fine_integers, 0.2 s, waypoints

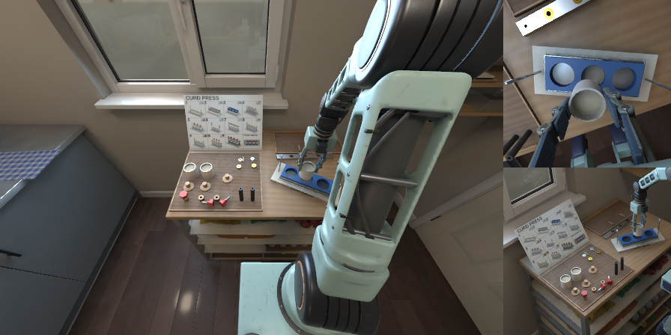R 467 -103 1026, 0 1 -100, -13 -99 -1, 57. Base. Camera -2 135 1561, 65 0 -76, 1 -100 0
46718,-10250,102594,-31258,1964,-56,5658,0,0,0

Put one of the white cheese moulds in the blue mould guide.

45104,-18534,100649,-31415,436,-53,4902,-36,35,-2
